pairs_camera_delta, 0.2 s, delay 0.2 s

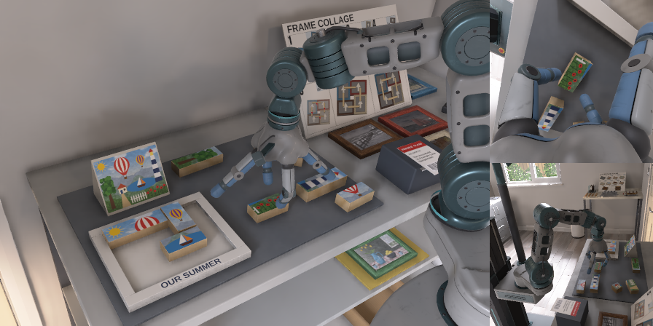R 61 54 949, -6 81 58, -29 -57 77, 55, tips 0 -37 158, 124 0 138, 0 37 157, -124 0 138. Camera 655, 5 -81 -58

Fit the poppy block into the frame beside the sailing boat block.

position x=+1 y=+6 z=+5 rotation rx=+0.2 ry=+0.8 rz=+0.0 grip=-14 thumb thumb_x=+0 thumb_y=+13 thumb_z=+0 index index_x=+0 index_y=+0 index_z=+0 middle middle_x=+0 middle_y=-11 middle_z=+0 ring ring_x=+0 ring_y=+0 ring_z=-1
